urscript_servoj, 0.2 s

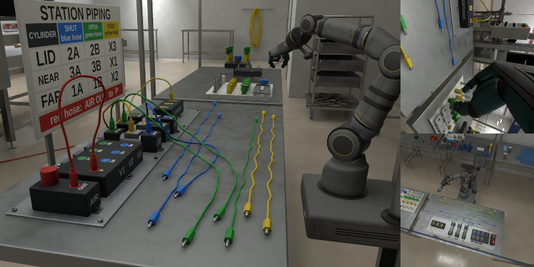R joints 29 -30 -15 108 -8 48 -59, 281 -287 188, -4 -69 -72, 100 0 -5, 11, tips 13 23 104, 13 56 105, 5 36 62. Torso joints 350. Base. Camera 294 1072 357, 19 -93 -31, -98 -21 0
servoj([0.5049, -0.5190, -0.2559, 1.8926, -0.1464, 0.8334, -1.0282])
rq_move(220)
set_thumb([0.013, 0.023, 0.104])
set_index([0.013, 0.056, 0.105])
set_middle([0.005, 0.036, 0.062])
set_torso([0.350])
set_base([0.000, 0.000, 0.0000])

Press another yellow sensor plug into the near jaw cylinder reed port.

servoj([0.5043, -0.5166, -0.2584, 1.8915, -0.1456, 0.8324, -1.0298])
rq_move(221)
set_thumb([0.013, 0.022, 0.105])
set_base([0.001, 0.042, 0.0014])
